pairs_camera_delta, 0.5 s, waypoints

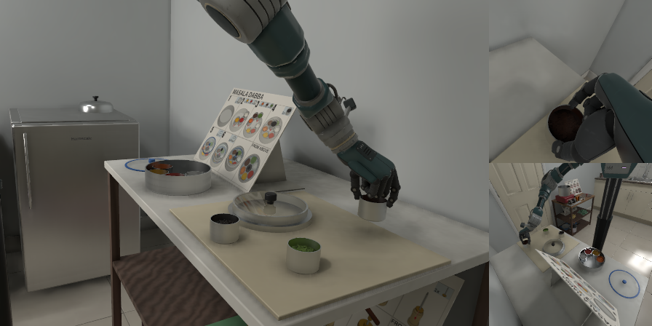R 277 74 827, 16 85 51, 81 18 -56, 34, tips 15 12 125, 15 78 125, 6 44 64, -10 41 57, -22 41 51. Base. Camera 340, 6 -97 -24

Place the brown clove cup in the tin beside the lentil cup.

position x=-90 y=-53 z=+56 rotation rx=+0.5 ry=-4.8 rz=-1.1 grip=-15 thumb thumb_x=+1 thumb_y=+12 thumb_z=-1 index index_x=+1 index_y=-12 index_z=-2 middle middle_x=+0 middle_y=+1 middle_z=-1 ring ring_x=+0 ring_y=+1 ring_z=+0 little little_x=+0 little_y=+1 little_z=-1 | base forward=+0 left=+0 turn_left=+0.0
